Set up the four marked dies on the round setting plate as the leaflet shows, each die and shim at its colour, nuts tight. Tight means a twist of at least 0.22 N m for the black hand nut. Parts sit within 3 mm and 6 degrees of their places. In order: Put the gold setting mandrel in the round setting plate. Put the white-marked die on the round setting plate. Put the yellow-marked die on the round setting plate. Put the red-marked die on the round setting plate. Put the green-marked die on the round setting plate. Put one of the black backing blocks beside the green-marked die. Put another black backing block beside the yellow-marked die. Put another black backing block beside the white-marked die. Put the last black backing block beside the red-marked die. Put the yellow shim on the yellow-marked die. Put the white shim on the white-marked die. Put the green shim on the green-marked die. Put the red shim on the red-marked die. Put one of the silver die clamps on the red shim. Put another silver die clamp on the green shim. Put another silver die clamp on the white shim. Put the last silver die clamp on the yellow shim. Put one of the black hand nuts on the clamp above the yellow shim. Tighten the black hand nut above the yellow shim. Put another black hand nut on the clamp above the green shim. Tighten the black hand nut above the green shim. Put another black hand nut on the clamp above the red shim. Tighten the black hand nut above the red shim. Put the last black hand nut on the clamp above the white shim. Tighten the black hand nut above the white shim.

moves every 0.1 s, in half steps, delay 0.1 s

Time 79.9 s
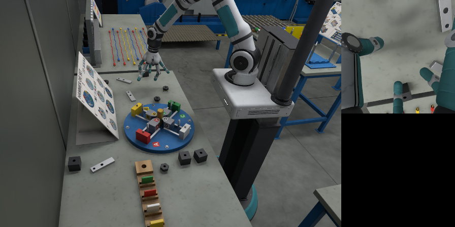C538 R481681576491599494435498576082t500451647i611464631m529540647r471540647l389464631e547547540

R474510602500512504500
R474510602498512504500
R474510602498512504500
R476510599500510504500
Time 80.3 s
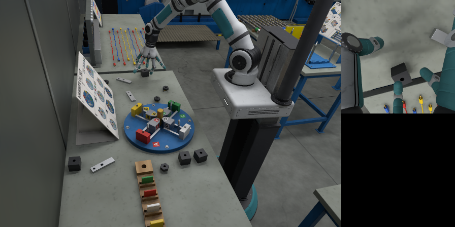C538 R475684599488599493441499581082t500451647i611464631m529540647r471540647l389464631e543558552

R476508590501510503500
R482506570499508502500
R489504546499506502500
R496500520
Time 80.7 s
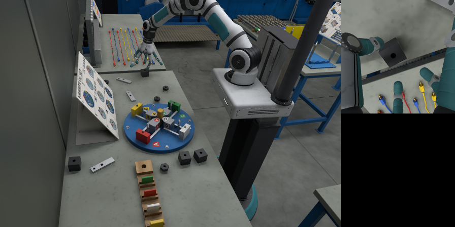C538 R470686615487599492446499584082t500451647i611464631m529540647r471540647l389464631e540568560

hold
R503496499
R503496499502500501500
hold
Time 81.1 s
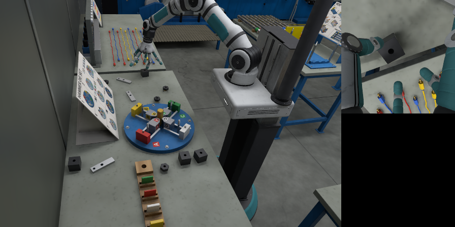C538 R470686616486599493447499585082t500451647i611464631m529540647r471540647l389464631e540569561

R501500498
R501514498
R500528496502502501500
R500534496
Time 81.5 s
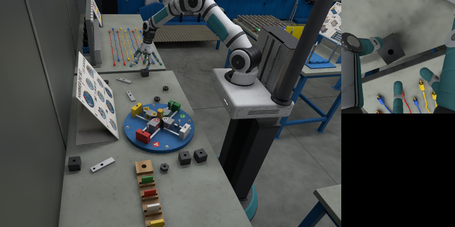C538 R470689616486599494447498585082t500451647i611464631m529540647r471540647l389464631e540570561

R502534496
R504530497
R504522497
hold
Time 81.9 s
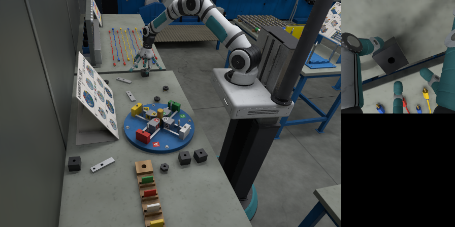C538 R470696615486599494447498585082t500451647i611464631m529540647r471540647l389464631e538574562

R501500498
hold
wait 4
R502496496
hold
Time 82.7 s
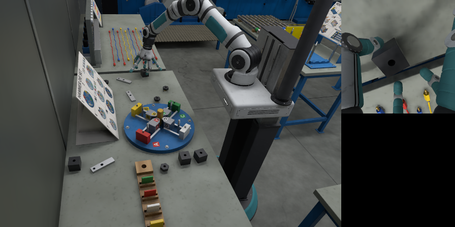C538 R469697615486599494447498585082t500451647i611464631m529540647r471540647l389464631e538574562

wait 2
Rt500504500m498497500r502497500l498499498
Rt500505500m497496500r503496500
Rt500505500m497496500r503496500
Rt500505500m497496500r503496500
